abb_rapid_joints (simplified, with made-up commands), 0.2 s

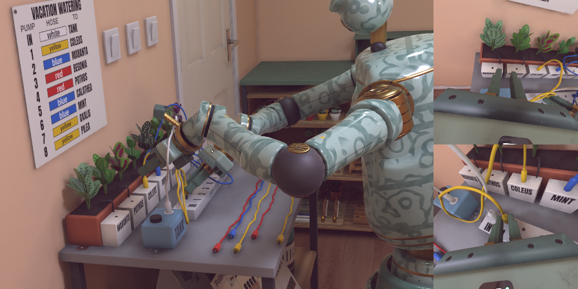R joints 81 7 -81 94 46 -76 -103, 599 123 63, 65 44 -61, 56 -83 0, 12. L joints 89 67 -70 116 69 -65 -117, 636 296 171, 79 -16 -59, -20 -98 0, 19. Torso joints 194. Base. Camera 106 1557 632, 26 -92 -29, -96 -26 -6
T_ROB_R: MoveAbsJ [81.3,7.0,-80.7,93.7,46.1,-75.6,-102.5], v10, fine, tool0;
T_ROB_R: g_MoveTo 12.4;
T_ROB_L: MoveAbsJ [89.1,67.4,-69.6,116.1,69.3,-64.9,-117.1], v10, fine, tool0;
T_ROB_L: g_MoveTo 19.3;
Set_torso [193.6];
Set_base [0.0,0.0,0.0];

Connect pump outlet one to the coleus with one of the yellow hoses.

T_ROB_R: MoveAbsJ [80.8,7.0,-81.0,93.2,45.2,-74.7,-102.7], v30, fine, tool0;
T_ROB_R: g_MoveTo 0.0;
T_ROB_L: MoveAbsJ [89.1,67.4,-69.6,116.1,69.3,-64.8,-117.2], v10, fine, tool0;
